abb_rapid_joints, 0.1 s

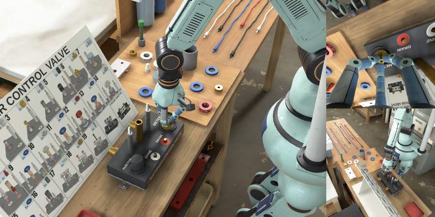R joints -28 26 122 -5 27 -8, 355 193 77, -1 0 -100, 77 64 0, 8, tips 0 -11 146, 12 6 146, -11 6 146. Torso joints 309. Base. Camera -49 1047 1067, 31 -63 -71, -89 -45 1
MoveAbsJ [-27.6,26.2,122.0,-4.6,27.4,-7.9], vmax, fine, tool0;
g_MoveTo 8.2;
Set_thumb [0.0,-10.8,146.0];
Set_index [11.7,6.4,146.1];
Set_middle [-10.6,6.2,146.3];
Set_torso [309.0];
Set_base [0.0,0.0,0.0];

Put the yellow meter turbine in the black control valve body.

MoveAbsJ [-27.6,26.3,122.0,-4.6,27.4,-7.9], vmax, fine, tool0;
g_MoveTo 0.0;
Set_thumb [0.0,-3.6,142.3];
Set_index [2.3,1.8,141.5];
Set_middle [-1.4,1.4,141.8];
